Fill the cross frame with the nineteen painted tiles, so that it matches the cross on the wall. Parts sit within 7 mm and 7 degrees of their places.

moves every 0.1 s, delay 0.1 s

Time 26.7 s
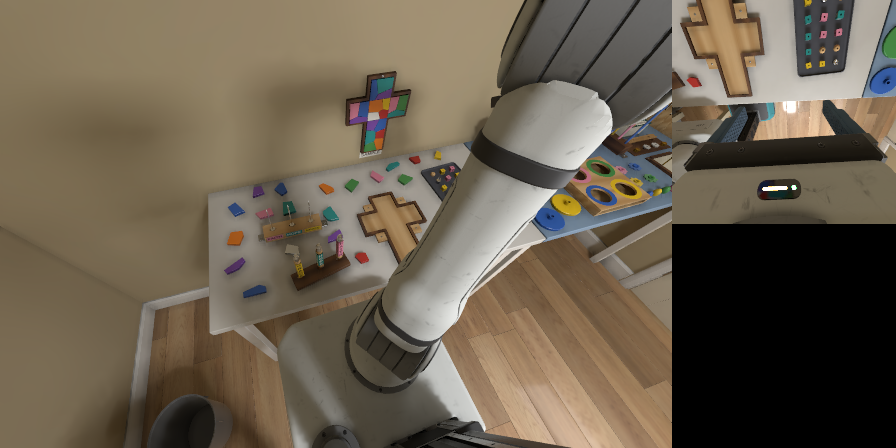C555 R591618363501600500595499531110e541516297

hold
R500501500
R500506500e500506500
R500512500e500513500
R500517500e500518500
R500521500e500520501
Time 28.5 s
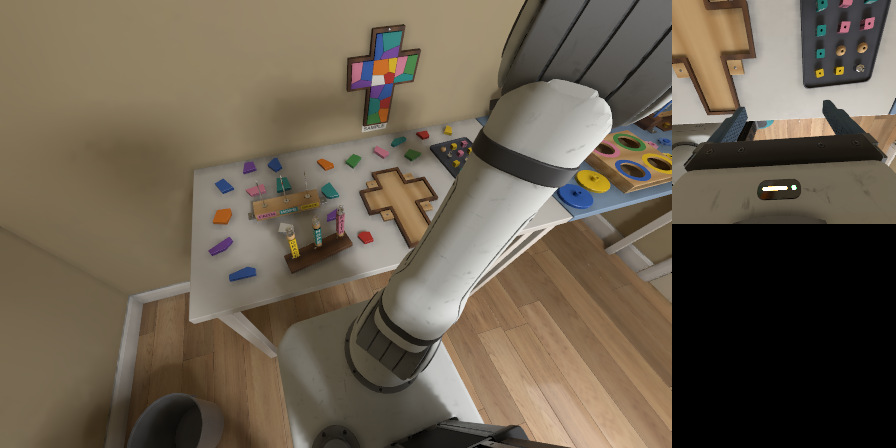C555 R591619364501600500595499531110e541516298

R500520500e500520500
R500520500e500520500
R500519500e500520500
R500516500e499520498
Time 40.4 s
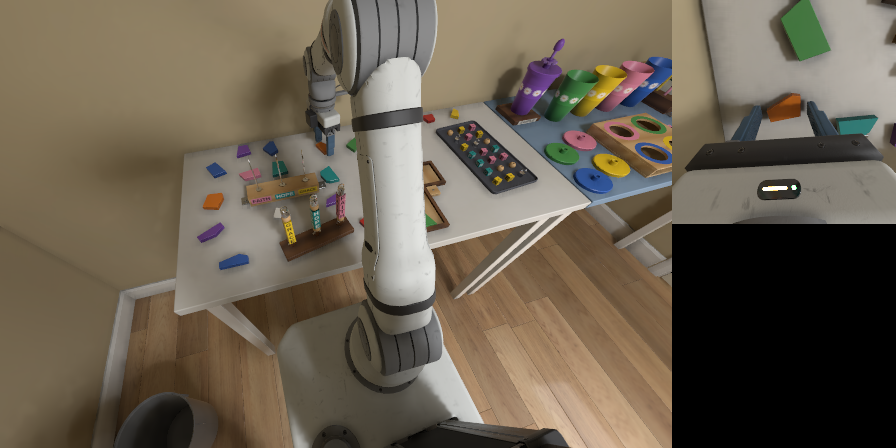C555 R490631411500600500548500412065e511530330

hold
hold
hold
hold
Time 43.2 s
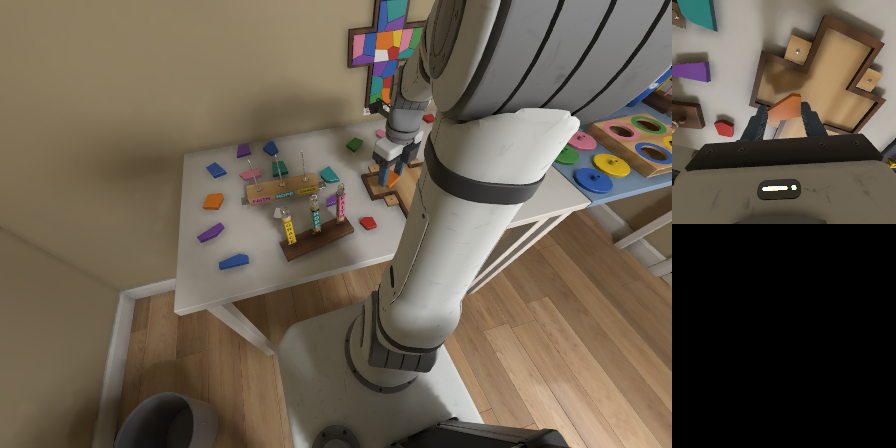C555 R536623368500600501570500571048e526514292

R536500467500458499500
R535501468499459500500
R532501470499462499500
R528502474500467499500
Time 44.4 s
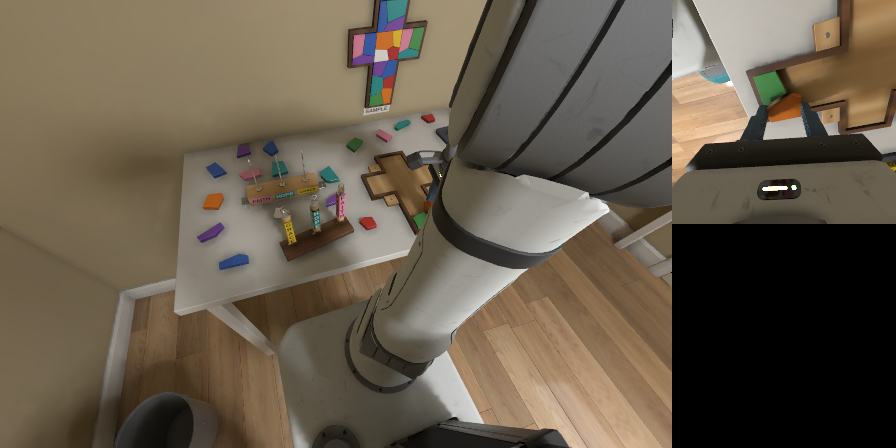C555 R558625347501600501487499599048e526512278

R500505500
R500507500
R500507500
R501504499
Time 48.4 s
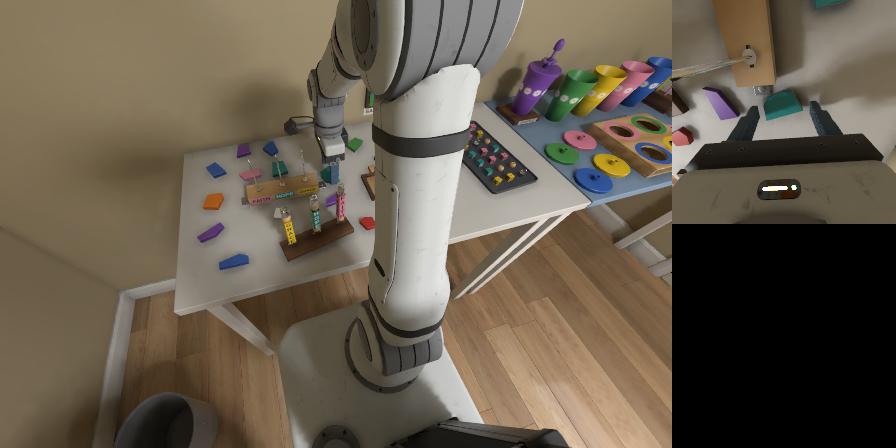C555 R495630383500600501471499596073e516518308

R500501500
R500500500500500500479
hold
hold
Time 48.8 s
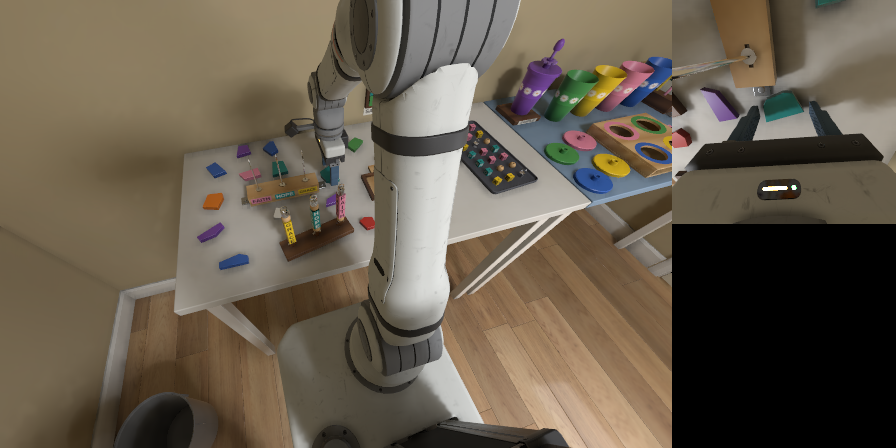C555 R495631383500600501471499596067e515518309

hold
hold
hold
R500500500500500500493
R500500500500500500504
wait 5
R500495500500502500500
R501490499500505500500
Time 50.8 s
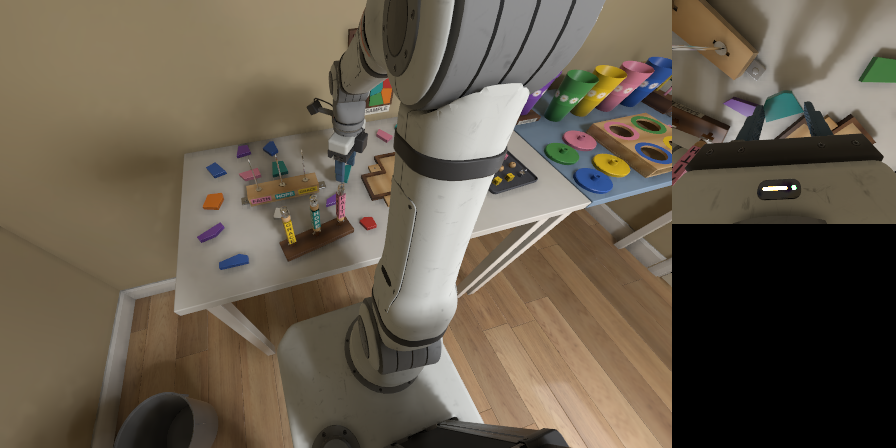C555 R506623376500600501549500587057e521515298

R523498486500542500500
R523499487500543500500
R523500487499543500500
R522500487499542500500
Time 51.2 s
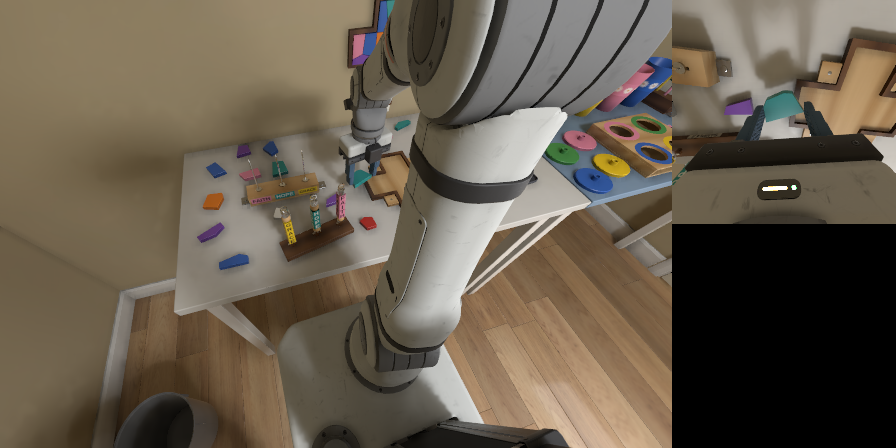C555 R517623371500600501592500540057e523514292

R522500487500542500500
R523500487500542499500
R523499487500542499500
R523500487500542500500
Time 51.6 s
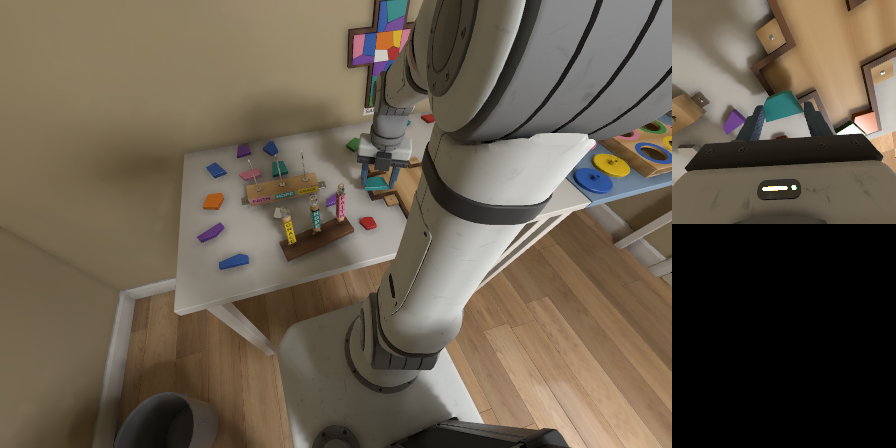C555 R527623365500600501597500477057e525513286

R523500487500542500500
R522500487499542500500
R521500488499541500500
R521501488500539500500
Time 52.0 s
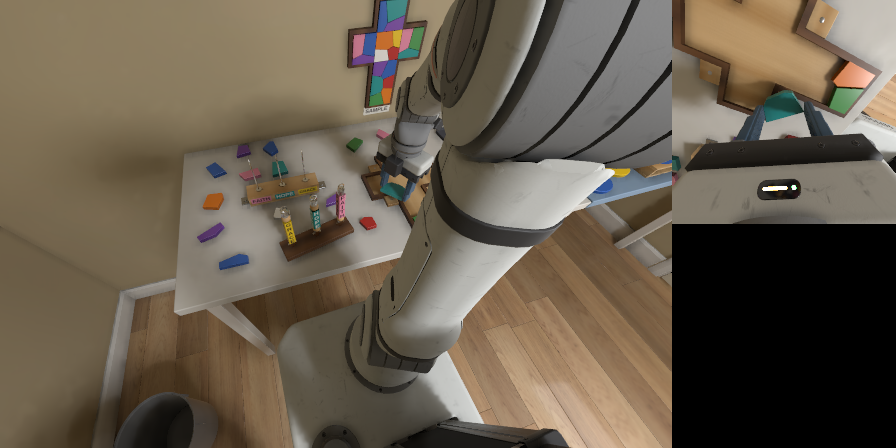C555 R537623359500600501564500423057e525513282

R519502489500535499500
R516503491500530499500
R511504494500521500500
R507505496500512500500
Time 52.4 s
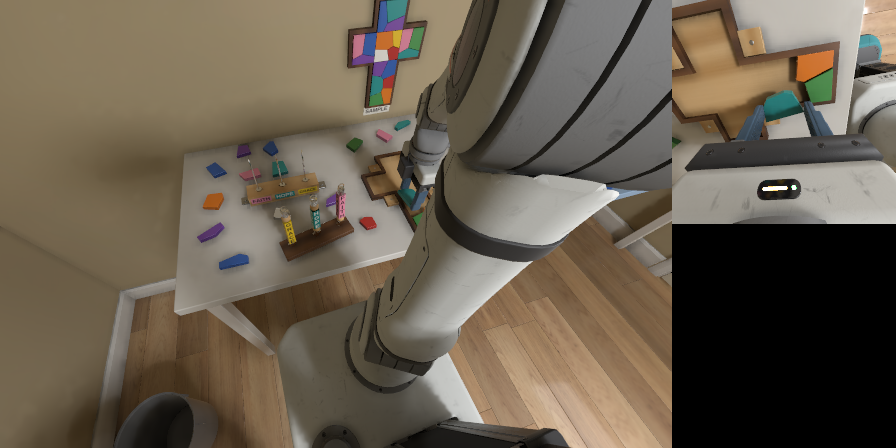C555 R545624355501600501516501401057e525513279

R503503498500505500500
hold
hold
R500503501
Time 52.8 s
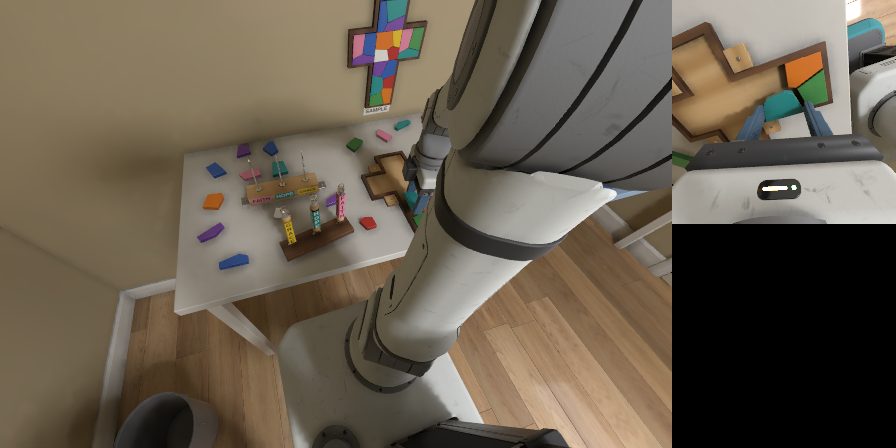C555 R547625353500600501505501400057e526513280

R500506500
R500507500
R500506500
R500504498
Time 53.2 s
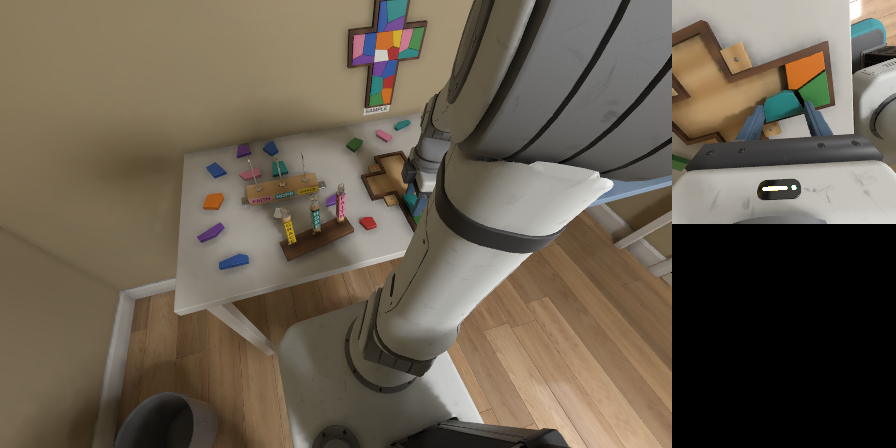C555 R547627353500600501505501400057e526513281

R500502495
R499500494
R499500495
R500500497
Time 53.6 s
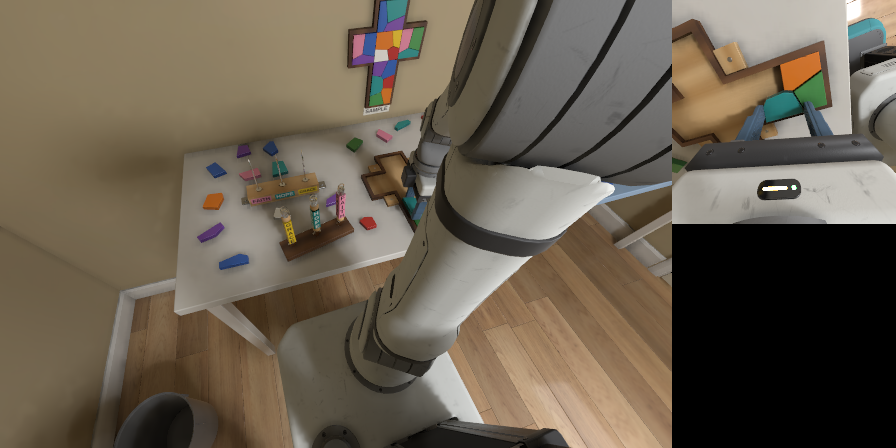C555 R546628352500600501505501400057e526513280

hold
hold
R500500499500501500510
R500500499500501500507
hold
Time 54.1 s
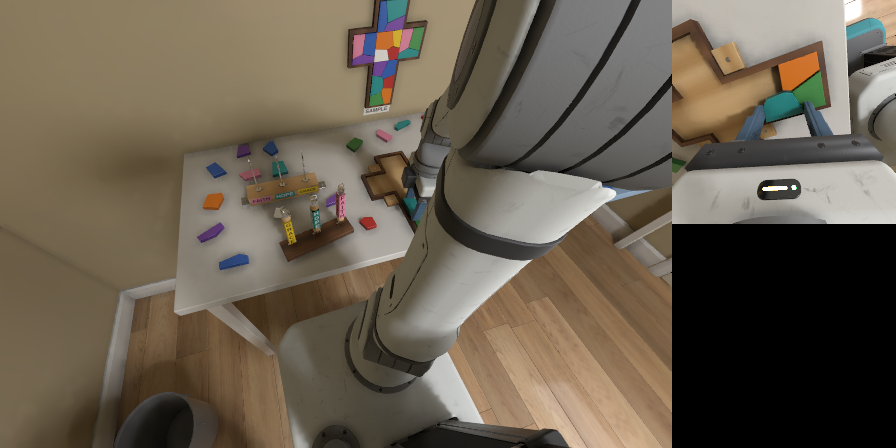C555 R547628351500600501505501400057e526513280

hold
hold
hold
R500497501500499500500
R500493501
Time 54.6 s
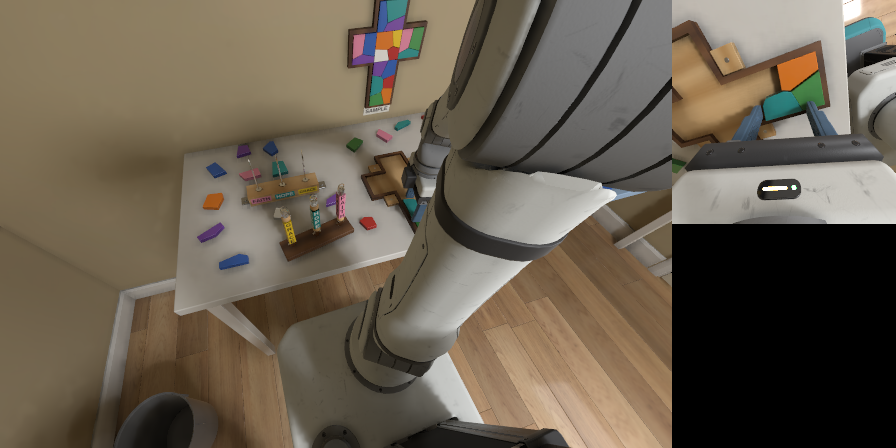C555 R547628351500600501504501400064e526513280

R503489509500494499487
R508487525500485499500
R513489539500477499500
R516494547500472498500
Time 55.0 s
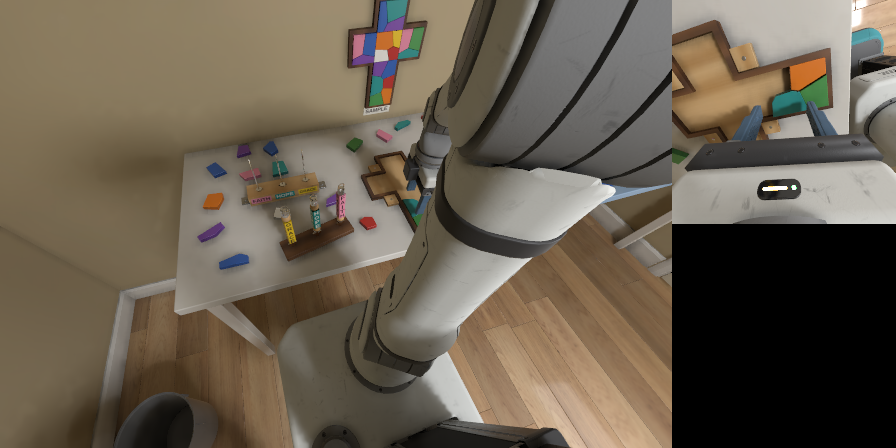C555 R548624356501600501516501401063e526513282

R517497550501470498500
R517499552501469498500
R517500552502469499500
R517501553502469499500
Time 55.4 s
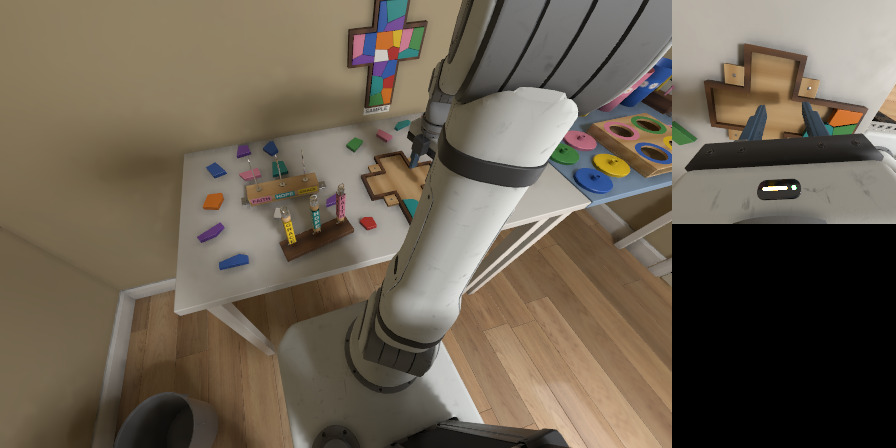C555 R555622378503600502557500418051e531515299

R517500553502469498500
R517500553502469498500
R516500552503468499500
R517500552503468500500
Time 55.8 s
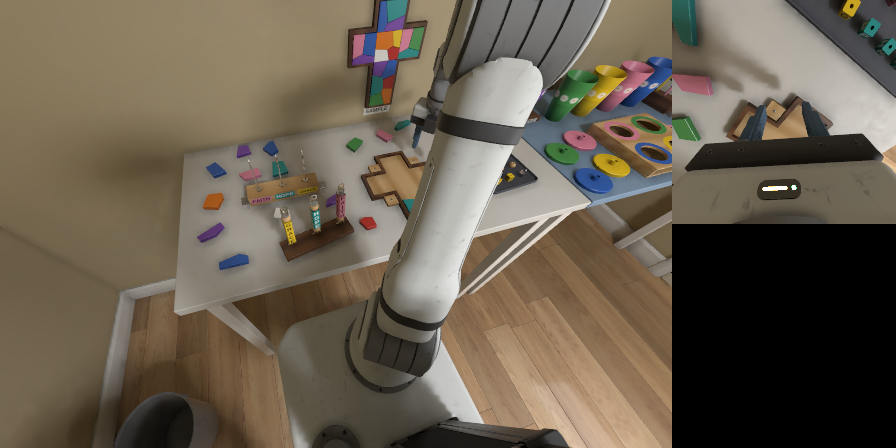C555 R563622401503600505588500453051e537522317

R516499552502469500500
R516500552502469499500
R516500552503469499500
R516500552503469500500
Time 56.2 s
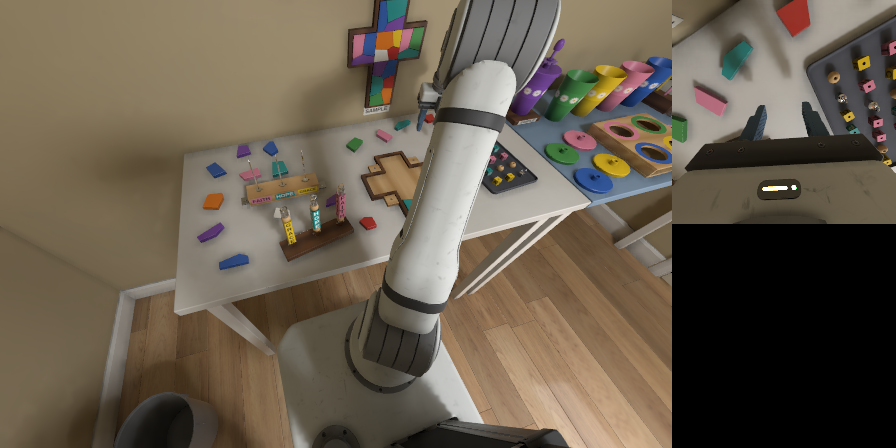C555 R569623424500600509600500499051e543533334

R516501549503470501500
R514503545502473501500
R510505534502480500500
R505507520502489500500
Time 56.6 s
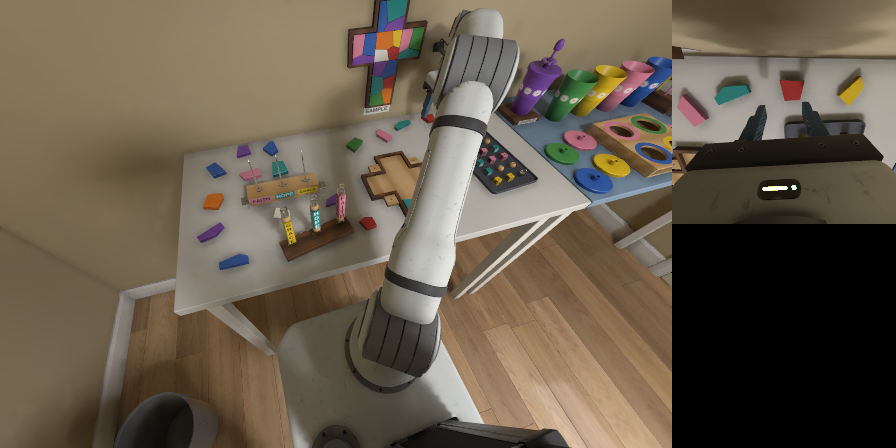C555 R576623445495599510591500542051e550552351

R503504508501495500500
R501502502
R500501500
hold
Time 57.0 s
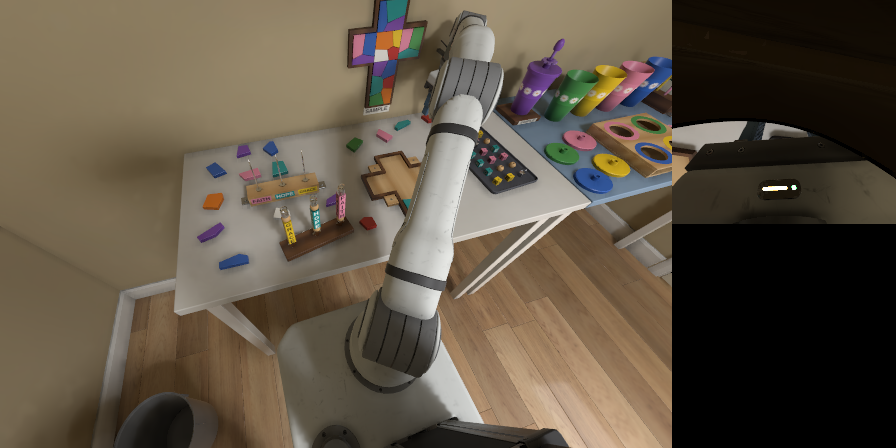C555 R578626450494599510586500552051e552559356

hold
hold
R499506499
R498513499
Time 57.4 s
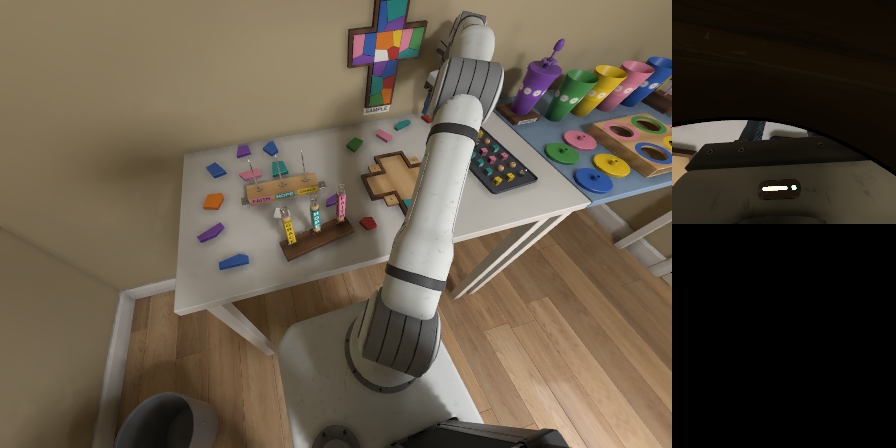C555 R578626450494599511586500551051e552559356

R498513500
R499509500
hold
R500501500
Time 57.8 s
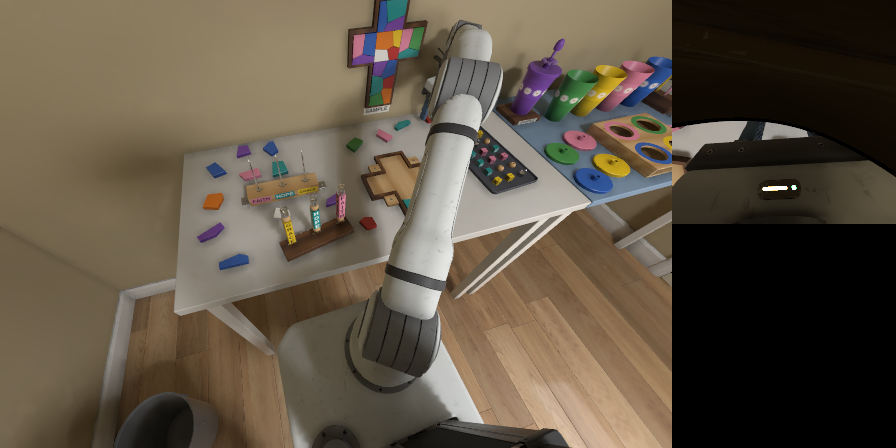C555 R577631450494599511586500551051e552559356

hold
R501500500500500500481
hold
hold
hold
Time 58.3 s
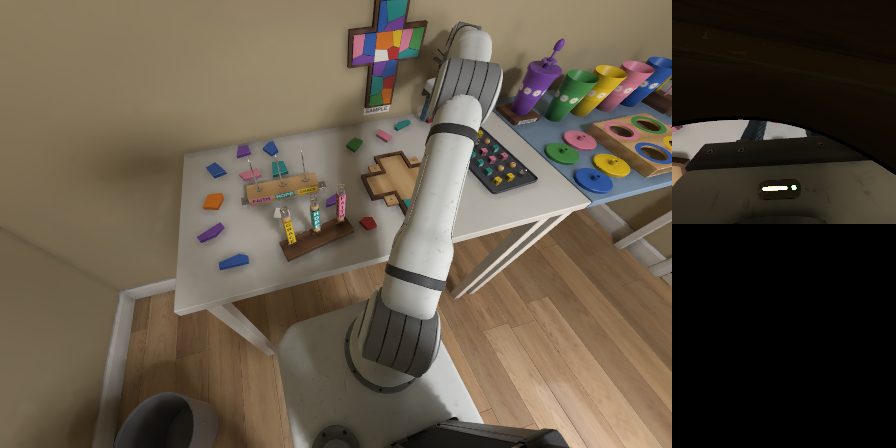C555 R577631450494599511586500551043e552559356

hold
hold
R500499500500500500493
hold
R500500499500500500504
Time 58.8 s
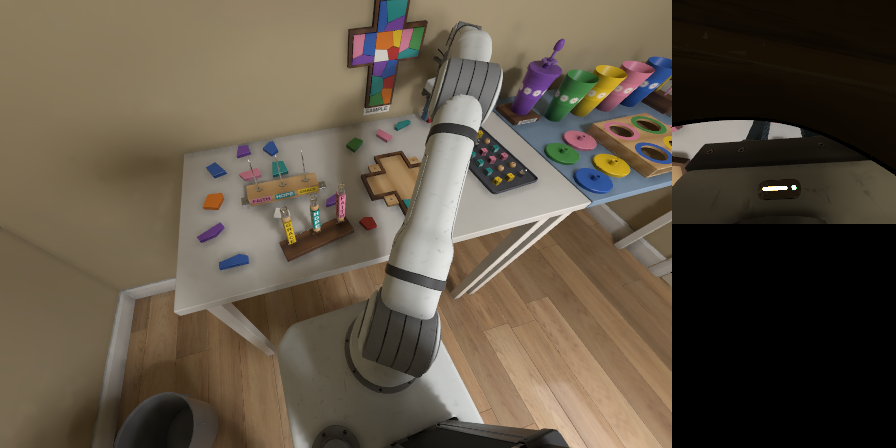C555 R577631450494599511586500551037e552559356

hold
hold
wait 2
R499495500501501500500
R499490497501503500500
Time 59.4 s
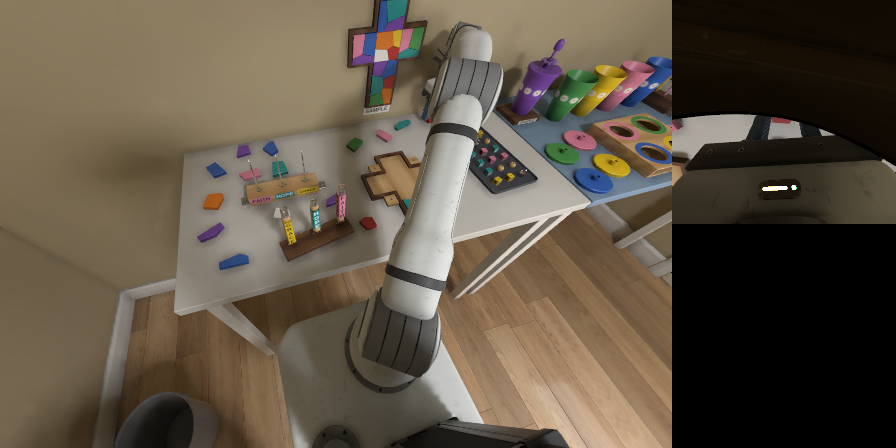C555 R577631450494599511586500551037e552559356

R496484484500509500500
R493483468499516500500
R490485455500522500500
R489492448500525500500
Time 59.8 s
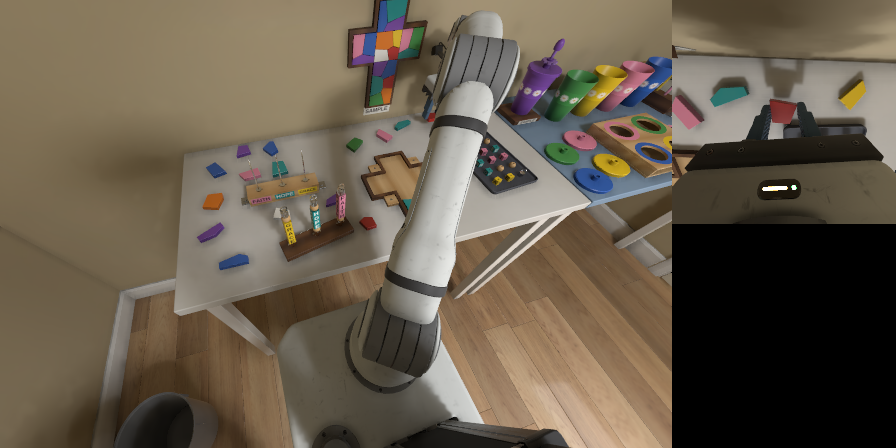C555 R575624441496599512594499535037e549549349

R488497446499526500500
R488499445499527500500
R488500444499527500500
R488500444499527501500
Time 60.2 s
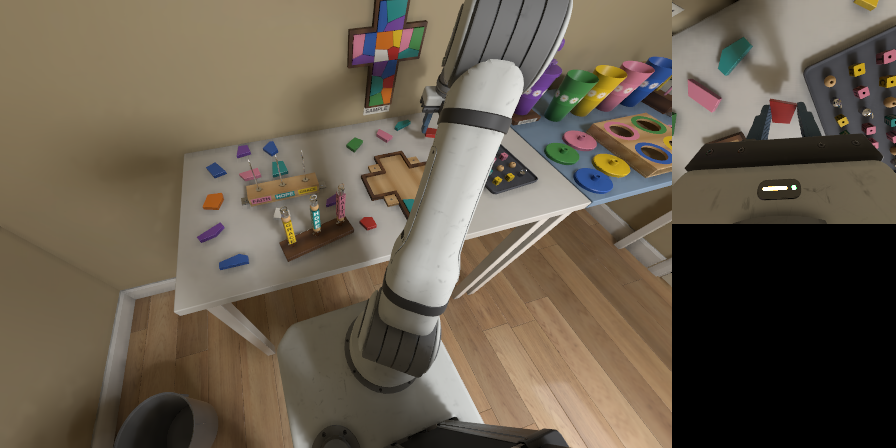C555 R570623417501599514600499495037e543530330

R487500444499527501500
R487500444499526500500
R488499444499526500500
R488500445499527501500
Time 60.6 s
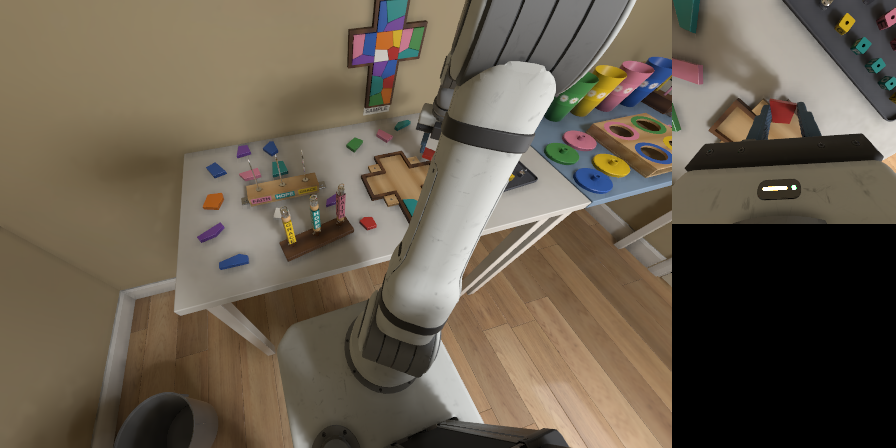C555 R564623393506599512590500457037e536519311

R488500445499527501500
R488500445499526500500
R489501449499524500500
R490503456499521500500
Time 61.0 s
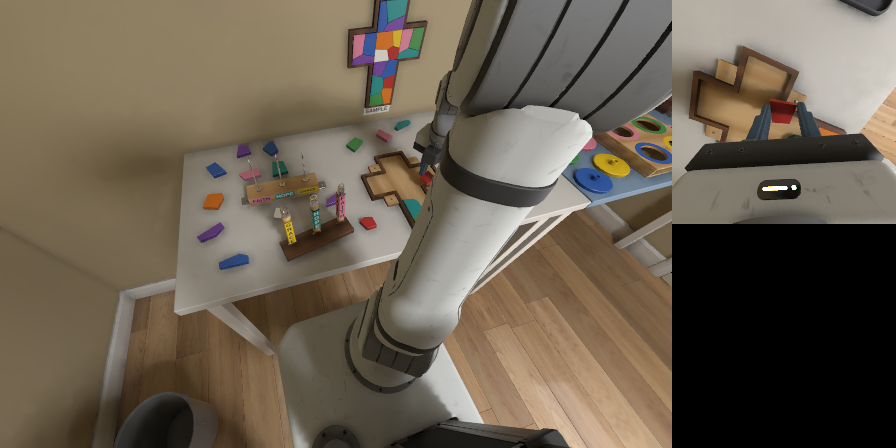C555 R559623369510599509566501425037e530514291

R493505471499514500500
R496506485500507500500
hold
R500501499500501500500
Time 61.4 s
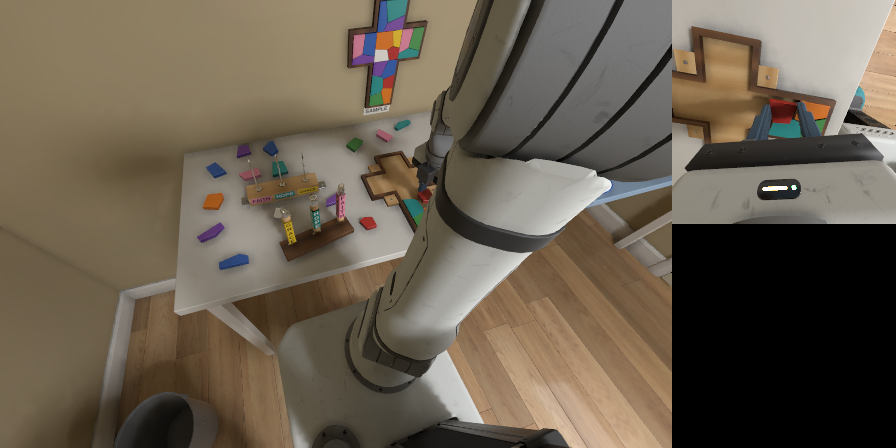C555 R557625357511599507552501414037e526513281

hold
hold
R501501500
R501502500
R500504500
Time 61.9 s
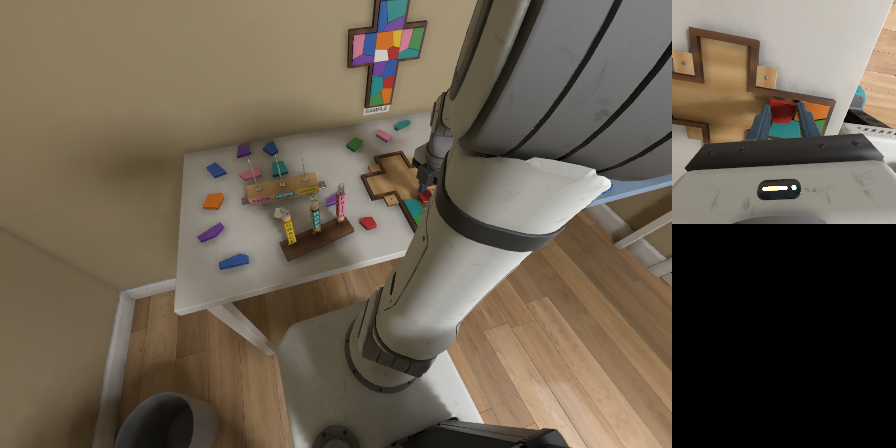C555 R557626357511599507551501414037e526513281

R500504500
R500505500
R500504500
R501503499
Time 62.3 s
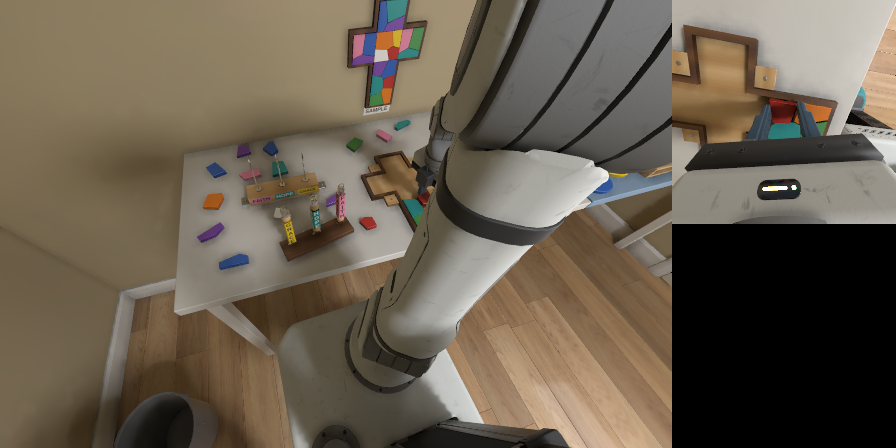C555 R557628357511599507551500414037e527513283

R502501497
R503500495
R503500495
hold
